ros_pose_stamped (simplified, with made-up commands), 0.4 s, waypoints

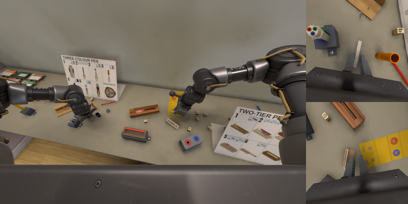R 460 -143 98, 15 23 -96, 96 -28 8, 14. L 467 456 18, 23 36 -91, 85 -53 0, 18. Base. Head 0 54. Camera 124 0 660, 59 0 -81, 0 -100 0
right_pose: {position: {x: 0.4600, y: -0.1427, z: 0.0977}, orientation: {x: -0.789, y: -0.599, z: -0.127, w: 0.047}}
right_gripper: {position: 0.0137}
left_pose: {position: {x: 0.4670, y: 0.4561, z: 0.0182}, orientation: {x: -0.854, y: -0.474, z: -0.190, w: 0.104}}
left_gripper: {position: 0.0181}
base: {forward: 0.0000, left: 0.0000, turn_left: 0.000}
head: {pan: 0.001, tilt: 0.941}

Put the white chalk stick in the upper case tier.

right_pose: {position: {x: 0.4599, y: -0.1424, z: 0.0979}, orientation: {x: -0.789, y: -0.599, z: -0.127, w: 0.047}}
left_pose: {position: {x: 0.4668, y: 0.4562, z: 0.0189}, orientation: {x: -0.854, y: -0.474, z: -0.190, w: 0.103}}
left_gripper: {position: 0.0121}
head: {pan: 0.001, tilt: 0.940}
